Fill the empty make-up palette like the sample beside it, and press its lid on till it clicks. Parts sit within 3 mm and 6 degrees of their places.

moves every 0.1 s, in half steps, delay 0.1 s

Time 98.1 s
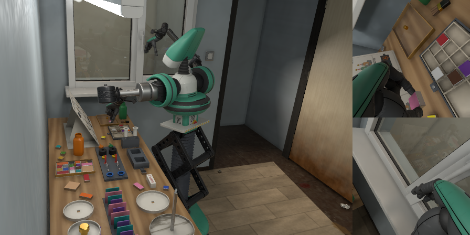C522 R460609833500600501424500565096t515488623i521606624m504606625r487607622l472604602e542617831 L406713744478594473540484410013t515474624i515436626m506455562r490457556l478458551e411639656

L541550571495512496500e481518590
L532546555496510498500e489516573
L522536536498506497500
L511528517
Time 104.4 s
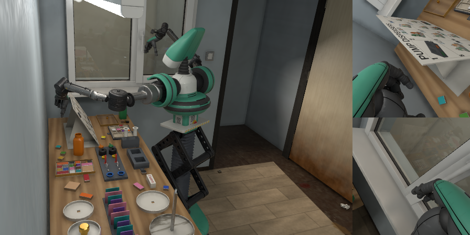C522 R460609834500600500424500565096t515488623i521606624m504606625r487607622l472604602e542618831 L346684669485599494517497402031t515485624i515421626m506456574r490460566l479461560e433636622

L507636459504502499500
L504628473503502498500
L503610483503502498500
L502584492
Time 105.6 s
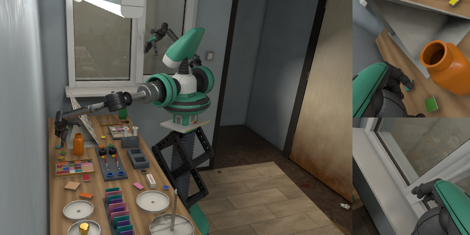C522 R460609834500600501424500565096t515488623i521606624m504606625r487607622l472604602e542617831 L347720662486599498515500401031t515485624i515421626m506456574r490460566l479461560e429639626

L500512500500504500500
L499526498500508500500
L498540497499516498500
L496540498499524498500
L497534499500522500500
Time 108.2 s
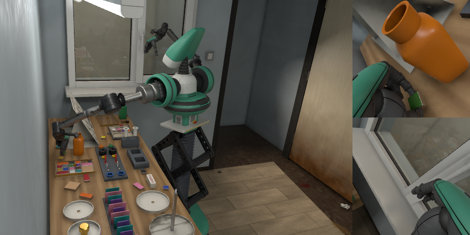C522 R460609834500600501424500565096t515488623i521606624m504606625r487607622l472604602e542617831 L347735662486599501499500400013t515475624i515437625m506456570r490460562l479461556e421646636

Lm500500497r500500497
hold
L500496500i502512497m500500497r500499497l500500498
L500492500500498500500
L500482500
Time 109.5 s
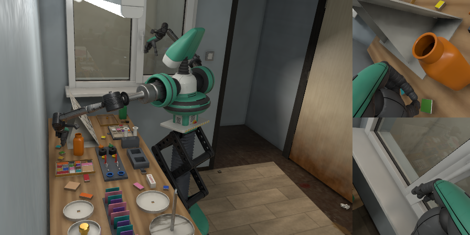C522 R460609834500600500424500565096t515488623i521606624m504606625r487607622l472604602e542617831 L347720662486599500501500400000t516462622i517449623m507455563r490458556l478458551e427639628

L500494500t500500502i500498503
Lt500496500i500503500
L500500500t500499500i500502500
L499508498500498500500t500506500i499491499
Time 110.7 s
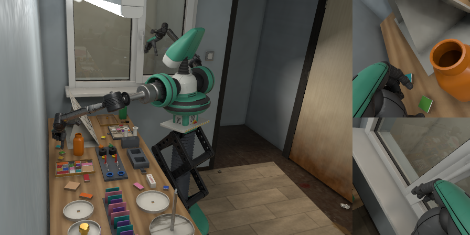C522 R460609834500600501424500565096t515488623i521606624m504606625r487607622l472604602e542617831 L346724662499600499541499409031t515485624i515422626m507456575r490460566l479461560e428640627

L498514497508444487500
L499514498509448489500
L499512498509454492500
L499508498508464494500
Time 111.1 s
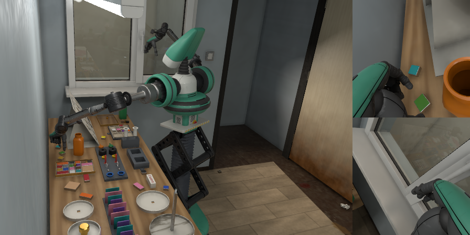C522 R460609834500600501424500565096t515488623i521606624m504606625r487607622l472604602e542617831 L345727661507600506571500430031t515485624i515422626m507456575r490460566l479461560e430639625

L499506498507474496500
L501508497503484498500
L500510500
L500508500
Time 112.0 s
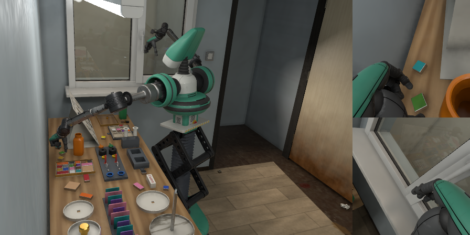C522 R460609834500600501424500565096t515488623i521606624m504606625r487607622l472604602e542617831 L345729661508599511582500443031t515485624i515422626m507456575r490460566l479461560e430639625

L498530501i500506500
L498526501t500496500i500506500
L498516501t500496500i500506500
Lt500496500i500506500
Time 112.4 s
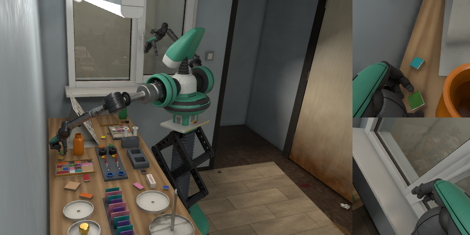C522 R460609834500600501424500565096t515488623i521606624m504606625r487607622l472604602e542617831 L345735662508599511582500442021t515479624i515430626m507456575r490460566l479461560e428641628

Lt500496500i500507500
Lt500496500i501507500
Lt500495500i501507500
L500500500t500496499i501505498m500500499
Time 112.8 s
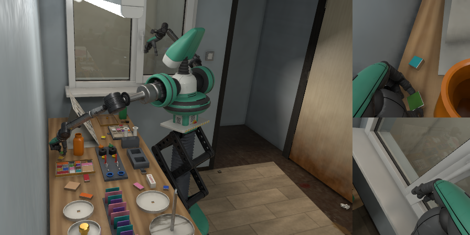C522 R460609834500600501424500565096t515488623i521606624m504606625r487607622l472604602e542617831 L345735662508599511582500442015t515476625i515436626m507456575r490460566l479461560e428641628

Lt500491498i501508497m500500497r500500498l500500498
Lt501487497i502512496r500500497
Li501511497m500500497l501500497
Lt501487497i502512497m500500497r500500497
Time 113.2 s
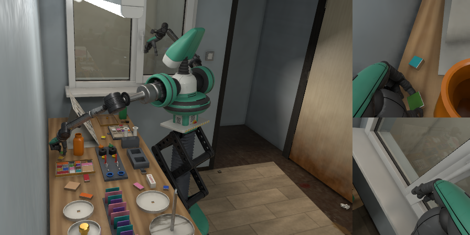C522 R460609834500600501424500565096t515488623i521606624m504606625r487607622l472604602e542617831 L345735662508599511582500443013t515475624i515437626m507456572r490460564l479460558e427641628

Lm500500497r500500497l501500498
Lm500500497r500500497l500500498
hold
L500496500m500500497r500500497l500500498
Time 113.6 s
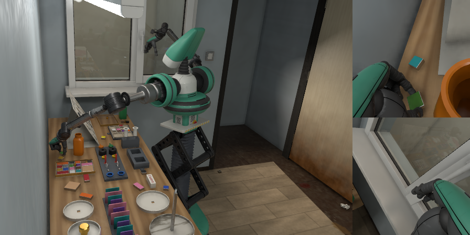C522 R460609834500600501424500565096t515488623i521606624m504606625r487607622l472604602e542617831 L345735662508599511582500443013t515474624i516436626m507456568r490460561l479460555e427641628

L500492500
L500486500m500500497r500499497l500499498
L502480499
L503474498m500500497l500499498
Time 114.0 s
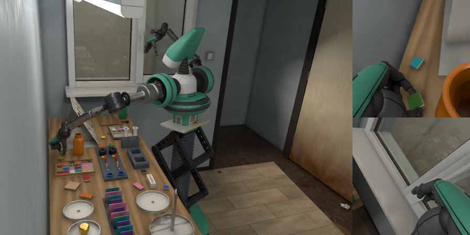C522 R460609834500600501424500565096t515488623i521606624m504606625r487607622l472604602e542617831 L345734662508599511582500443013t515474624i516436626m507456565r491460558l479460553e428641627

L505468497500502500500
L507464493499502503500t502488497m500499498r499499499l500499499
L511462491499502503500
L514458488498502504500
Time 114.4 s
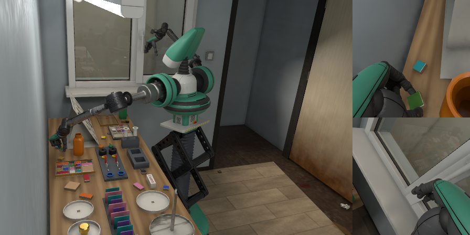C522 R460609834500600500424500565096t515488623i521606624m504606625r487607622l472604602e542617831 L346727661507599511581501442013t516474624i516436626m507455563r490459557l478459551e432638623

L514448488499504506500i501513496r500498499
L517428489499504506500e546482464
L521400488497506507500
L534384494499510506500
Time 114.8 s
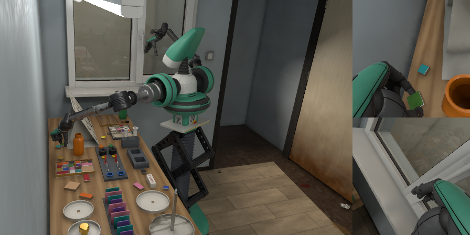C522 R460609834500600500424500565096t515488623i521606624m504606625r487607622l472604602e542618831 L348715658503600509580503440013t516474624i515436626m507455562r490457556l478458551e440634616

L555380504498514501500
L581400523501516497500
L604434543501516494500
L619468562503516493500
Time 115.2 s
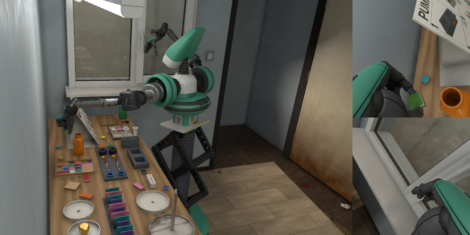C522 R460609834500600501424500565096t515488623i521606624m504606625r487607622l472604602e542617831 L361694660502600508574504433013t516474624i515437626m507455562r490457556l478458551e454628609

L622488574502516492500
L617502588501516490500e538482492
L604514601501514490500e510484501
L587526612499514488500e475490510
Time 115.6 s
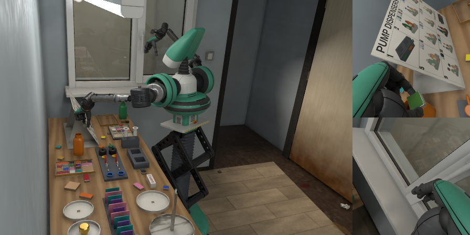C522 R460609834500600501424500565096t515488623i521606624m504606625r487607622l472604602e542618831 L384692675507599507567501426013t516474624i515437626m507455562r490457556l478458551e463624607

L573536620498516489500e443500519
L560540626498516489500e418516529
L553544629498516489500e404530536
L547544627495516489500
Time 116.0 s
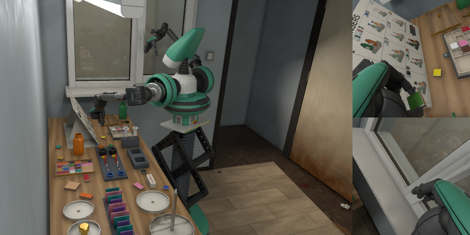C522 R460609834500600501424500565096t515488623i521606624m504606625r487607622l472604602e542618831 L399699699515599505559495419013t516474624i515437626m507455562r490457556l478458551e449626612

L545544629495516489500
L545546629496514491500
L544544630496514491500t500488497
L544546630494516492500
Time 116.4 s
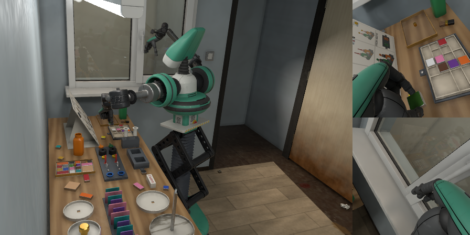C522 R460609834500600501424500565096t515488623i521606624m504606625r487607622l472604602e542617831 L408708725523597499549488414013t516474624i515437626m507455562r490457556l478458551e428638627

L544546630494516492500
L543546621496514493500
L537546605496512493500e456552607
L530544581497510495500
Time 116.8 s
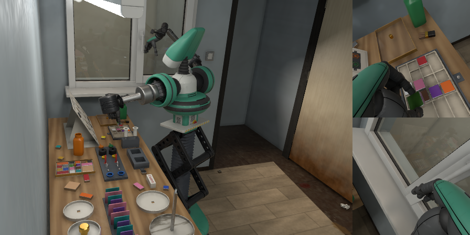C522 R460609834500600501424500565096t515488623i521606624m504606625r487607622l472604602e542617831 L417718749528596493539481410013t516474624i515437626m507455562r490457556l478458551e415652650

L521538556498508497500
L512532533
L504524514
L501516502
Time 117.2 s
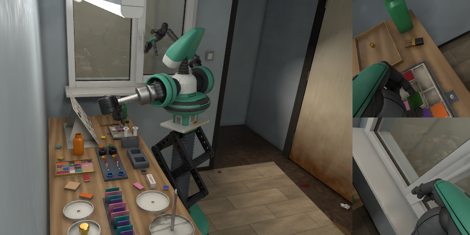C522 R460609834500600500424500565096t515488623i521606624m504606625r487607622l472604602e542618831 L421725760530595489534479409013t516474624i515437626m507455562r490457556l478458551e413657659

hold
hold
hold
L497502499500502500500
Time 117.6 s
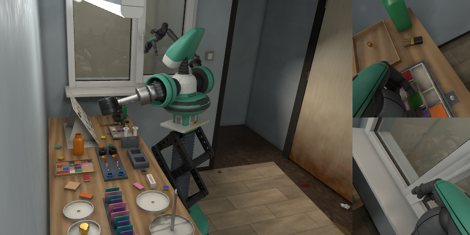C522 R460609834500600501424500565096t515488623i521606624m504606625r487607622l472604602e542618831 L421727760530595490535479409013t516474624i515437626m507455562r490457556l478458551e414657659

L494508499500504500500
L494512499
L497516499
L500514500
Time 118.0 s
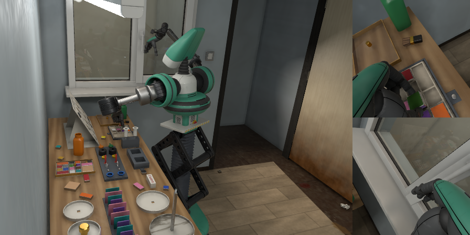C522 R460609834500600501424500565096t515488623i521606624m504606625r487607622l472604602e542618831 L420729760530595489533479408013t516474624i515437626m507455562r490457556l478458551e414658660

L502512499
L499508498
hold
L494502502
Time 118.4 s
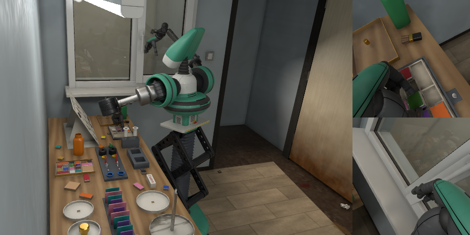C522 R460609834500600501424500565096t515488623i521606624m504606625r487607622l472604602e542618831 L420731760530595489533479408013t516474624i515437626m507455562r490457556l478458551e414659660

L493500504
hold
hold
hold
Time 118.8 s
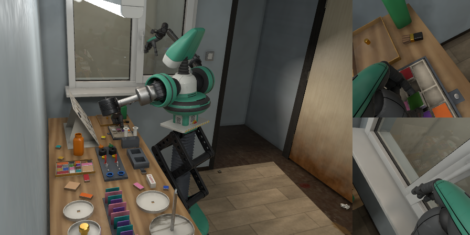C522 R460609834500600501424500565096t515488623i521606624m504606625r487607622l472604602e542618831 L419731760530595489533479408014t516475624i515437626m507455562r490457556l478458551e414659660

L500500500
hold
hold
L500500500t500494499i501506499
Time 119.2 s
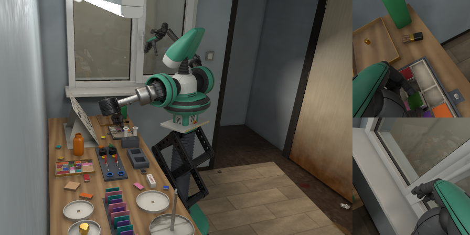C522 R460609834500600501424500565096t515488623i521606624m504606625r487607622l472604602e542618831 L419731760530595489533479408014t516475624i515437626m507455562r490457556l478458551e414659660

L500502500t500501500i500501500
Li500499500
Lt500501500i500498500
L500498500t500501500i500498500
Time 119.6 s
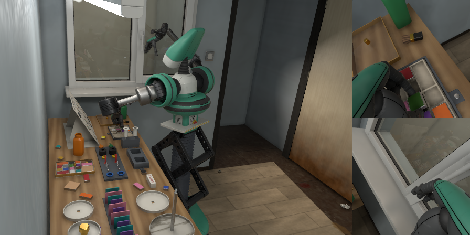C522 R460609834500600501424500565096t515488623i521606624m504606625r487607622l472604602e542618831 L419731760530595489533479408017t516477625i515436626m507455562r490457556l478458551e414659660

L501494502t500502500i500497500
L501482512t500508500i500490500m500501504r500502504l500501501
L501472526501502502500t500508500i500488500m500502507r500501504l501503503
L501472555504510509500t500505500m499501508r500502507l501502505
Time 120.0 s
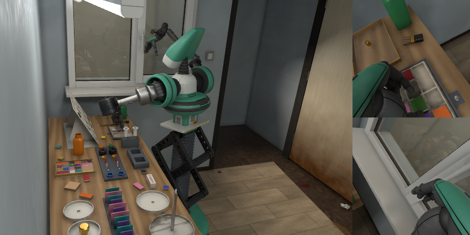C522 R460609834500600501424500565096t515488623i521606624m504606625r487607622l472604602e542618831 L419728762530595489533479408027t516483625i515427626m507456566r490459559l478460553e413659662

L504478584507518517500t500501500m499501507l500501503
L505484615511524524500m500500505r500500504l500500502
L505492629513528527500m500500503r500500502l500500502e499510607
L505500622515526526500r500500502
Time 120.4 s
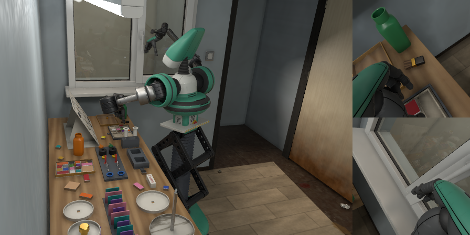C522 R460609834500600501424500565096t515488623i521606624m504606625r487607622l472604602e542618831 L420725783515599492521489403030t516484625i515422626m506457573r490459564l478461556e412661679

L504506606516522523500
L502512578512518518500r500500502l500500502
L502516554509514513500
L501518531507506507500
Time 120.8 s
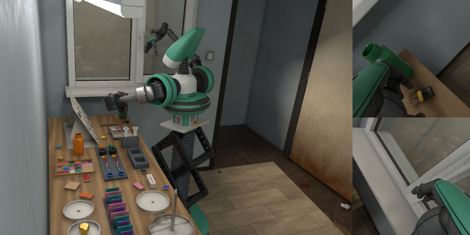C522 R460609834500600501424500565096t515488623i521606624m504606625r487607622l472604602e542618831 L420727800501600498508498400030t516484625i515422626m506457574r490459566l478461559e415663694

L500516514
hold
L500502500
hold
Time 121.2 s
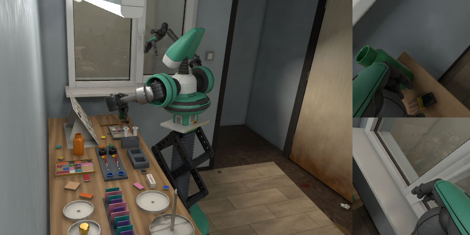C522 R460609834500600501424500565096t515488623i521606624m504606625r487607622l472604602e542618831 L420729802500600501508501400030t516484625i515422626m506457574r490459566l478461559e416664695

hold
L500512500498506501500t500495500i500506500
L500526500498510501500
L502532499500510500500t499495500i500507500
L502524499500508500500t499495500i500507500
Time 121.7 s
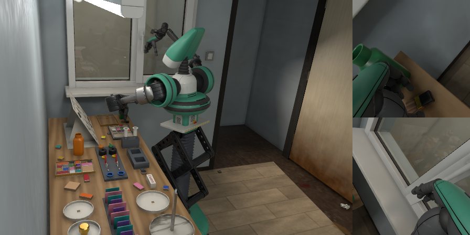C522 R460609834500600500424500565096t515488623i521606624m504606625r487607622l472604602e542618831 L420733802500600500503500400022t515480625i515428626m506457574r490459566l478461559e417666696

L500516500t500495500i500507500
Lt500495500i500508500
L500502500t500495500i500508500
Lt500495500i501508500
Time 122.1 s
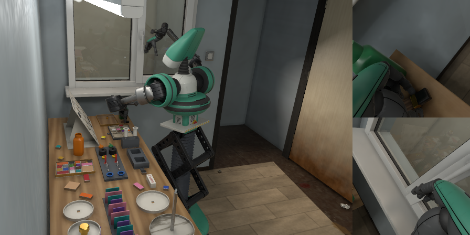C522 R460609834500600501424500565096t515488623i521606624m504606625r487607622l472604602e542618831 L420736802500600500500500400012t515474625i515437626m506457574r490459566l478461559e418667696

Lt500495500i501508500
Lt500496499i501506498r500500499
Lt500491497i501509496m500500498r500500498l501500499
Lt501487496i502513495m500500497r500500497l501499497
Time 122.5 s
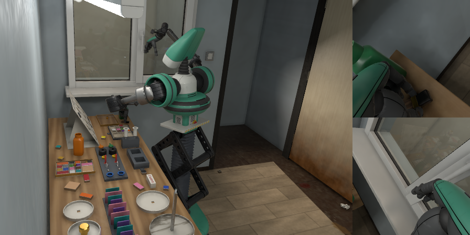C522 R460609834500600501424500565096t515488623i521606624m504606625r487607622l472604602e542618831 L420735802500600500501500400010t515474625i516440626m506456573r490459566l478461559e418667696

Li502512496m500500497r500500497
Lm500500497r500500497l501500497
Lm500500497r500500497l500500498
Lm500500497r500500497l500500498
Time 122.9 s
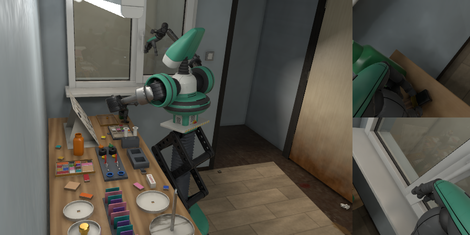C522 R460609834500600500424500565096t515488623i521606624m504606625r487607622l472604602e542618831 L420736802500600500501500400009t515473624i516440626m506456569r490459562l479460555e418667696

hold
L501490497m500500497r500500497l500499498
L501476494
L505460482500510500500
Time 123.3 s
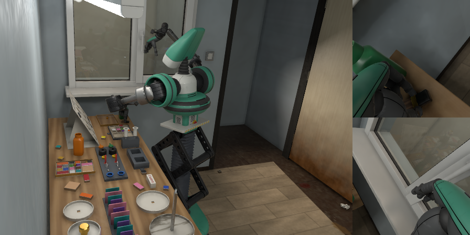C522 R460609834500600500424500565096t515488623i521606624m504606625r487607622l472604602e542618831 L420734802500600500501500400009t515473624i516440626m506456566r490459559l479459553e417666696

L510450464497526499500t502488497m500500497r499499498l500499498e479468468
L518450440495540496500
L522456418492552496500
L528470402492558496500m500499499r500499499
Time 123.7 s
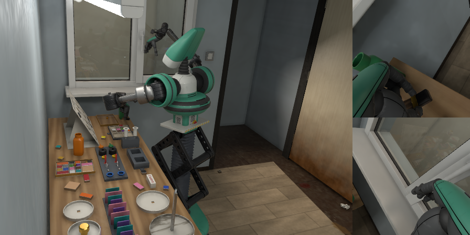C522 R460609834500600500424500565096t515488623i521606624m504606625r487607622l472604602e542618831 L423724791500600497477497403010t515473624i516440626m506456563r490459557l478458551e413660687

L529480396492560496500
L532492394491560497500
L532496394491560497500
L532500394490560499500
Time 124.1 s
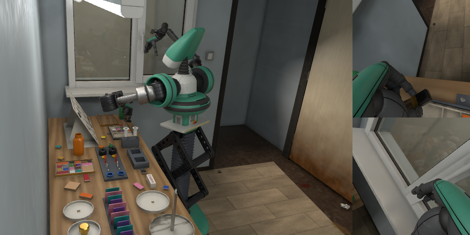C522 R460609834500600500424500565096t515488623i521606624m504606625r487607622l472604602e542618831 L429722770499600492441493420010t516473624i516440626m506455563r490458556l478458551e412658674

L532502394490560499500e500486454
L531506399491558501500e501486458
L526510410493550500500e503488464
L521516428493540500500
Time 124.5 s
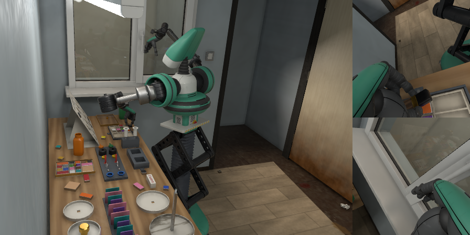C522 R460609834500600500424500565096t515488623i521606624m504606625r487607622l472604602e542618831 L434723751493599489415488448010t516473624i516440626m506455563r490458556l478458551e412656665

L516518448494532502500
L510520469496520501500
L504518485497510499500
L501512494
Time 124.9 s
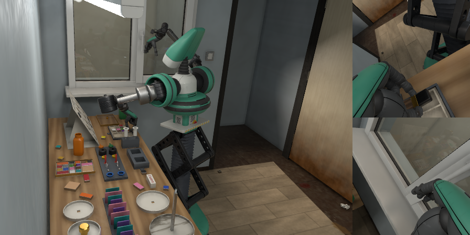C522 R460609834500600500424500565096t515488623i521606624m504606625r487607622l472604602e542617831 L436727743491599487408487462010t516473624i516440626m506455563r490458556l478458551e412656663

L501506497
hold
hold
hold
L500508500500502500500
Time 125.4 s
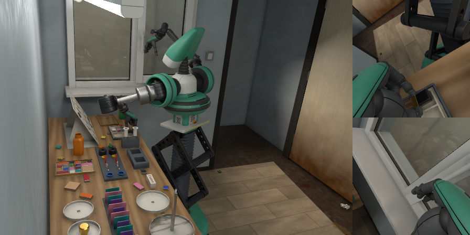C522 R460609834500600501424500565096t515488623i521606624m504606625r487607622l472604602e542617831 L436727743491599487408487463010t516473624i516440626m506455563r490458556l478458551e412657663

L500516500
L500518500500502500500
L500512500
L500506500
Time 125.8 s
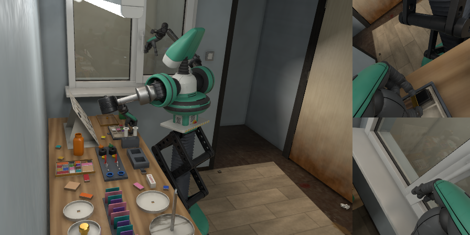C522 R460609834500600501424500565096t515488623i521606624m504606625r487607622l472604602e542617831 L436730743491599487408487464010t516473624i516440626m506455563r490458556l478458551e413658664

L501504502
L501502504
L502500506
hold
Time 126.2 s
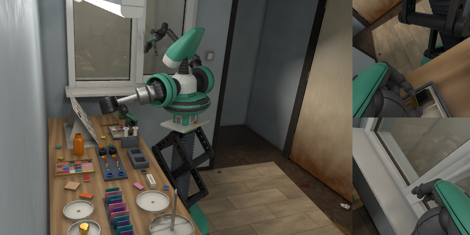C522 R460609834500600501424500565096t515488623i521606624m504606625r487607622l472604602e542617831 L436731744491599487408487464010t516473624i516440626m506455563r490458556l478458551e413658665

hold
L500500500
hold
hold
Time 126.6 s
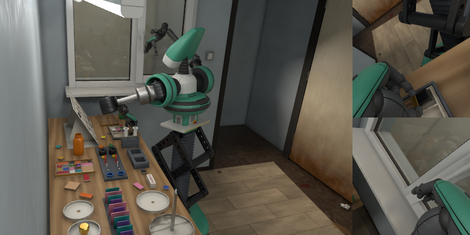C522 R460609834500600501424500565096t515488623i521606624m504606625r487607622l472604602e542617831 L437731744491599487408486464010t516473624i516440626m506455563r490458556l478458551e413658665

hold
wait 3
L500502500t501494499i501506498
Lt501500500i500501500
L501502502t500501500i500499500
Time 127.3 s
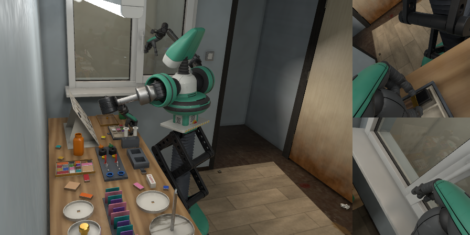C522 R460609834500600501424500565096t515488623i521606624m504606625r487607622l472604602e542617831 L437731744491599487408486464011t516473624i516440626m506455563r490458556l478458551e413658665

Lt500501500i500498500
L500498500t500502500i500498500
L500492500t500503500i500497500
L499476498t499508500i499489500m500502503r500500503l501502502
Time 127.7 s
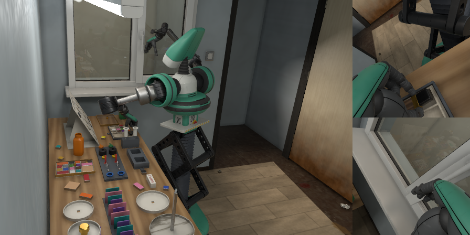C522 R460609834500600501424500565096t515488623i521606624m504606625r487607622l472604602e542617831 L437731744491599487408486464014t516475625i516437626m506455563r490458556l478458551e413658665

L492460496500498500500t499512500i499485499m500503505r500501504l501503503
L473440482503490501500i499487499m500501509r500503505l500502505
L451426466504480499500t500504500m500500506r500501505
L426414451504470499500m500499505r500500504l500500502
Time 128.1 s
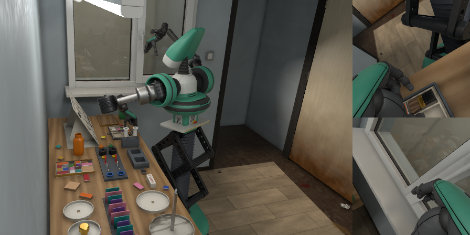C522 R460609834500600500424500565096t515488623i521606624m504606625r487607622l472604602e542617831 L433722742491599488409487460031t515487625i515422625m506457570r490460561l478461555e413653658

L412410444504462499500t500499500m500499503r500499503l501500502
L405410438506460501500t500499500r500500502
L403410438507460503500r500500502l501500502
L402410436507460503500l500500502
